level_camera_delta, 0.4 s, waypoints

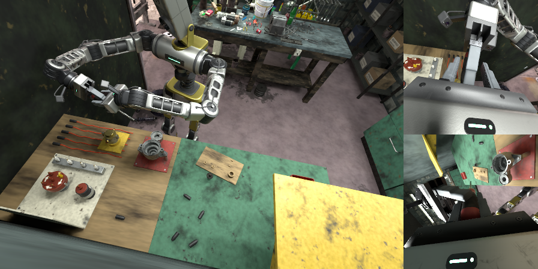R -343 605 537, 83 48 -28, -43 87 22, 29. L -363 587 543, -86 39 34, 35 -6 94, 49. Base. Camera 996, 7 83 55, 100 -9 0

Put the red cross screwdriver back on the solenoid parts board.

R500500500501500499521 L500500500500500500451 B500500500
